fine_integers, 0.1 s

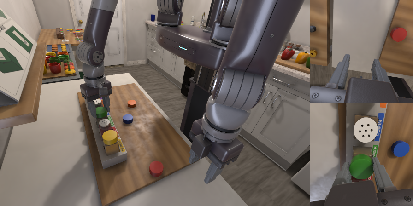R 467 20 117, 0 0 -100, -96 -28 0, 46. L 298 401 163, 0 0 -100, 0 -100 0, 47. Base. Camera 525 525 495, -43 -71 -57, -88 47 7
46730,1969,11658,25091,-18885,-32,4587,29836,40092,16323,-31380,10,12,4671,0,0,0

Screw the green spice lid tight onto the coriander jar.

46799,1967,11582,19615,-24516,-23,3708,29849,40100,16320,-31376,10,9,4671,10,-10,-3
